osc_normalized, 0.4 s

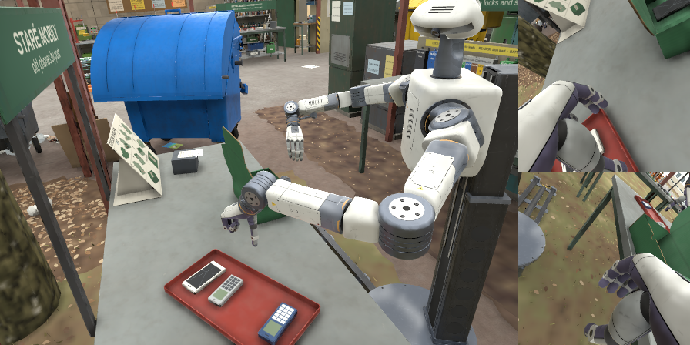R 509 -355 851, -3 14 -99, -22 96 14, 52, tips 15 13 124, 21 80 125, 4 80 126, -13 80 121, -28 83 109. L 601 325 908, 1 -2 -100, -80 60 -1, 77, tips 15 -1 125, 24 -92 126, 6 -93 125, -10 -40 66, -21 -39 60. Base. Camera 367 1088 1499, 20 -87 -45, -98 -20 -6

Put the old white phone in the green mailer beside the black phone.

[0.000, 0.000, 0.000, 0.000, 0.000, 0.000, -0.09, 0.000, 0.000, 0.000, 0.000, 0.000, 0.000, 0.000, 0.000, 0.000, 0.000, 0.000, 0.000, 0.000, 0.000, 0.000, 0.434, 0.355, -0.087, -0.002, -0.006, 0.131, -0.60, 0.000, 0.000, 0.000, 0.000, 0.000, 0.000, 0.000, 0.000, 0.000, 0.000, 0.000, 0.000, 0.000, 0.000, 0.000, 0.000, 0.000, 0.000]
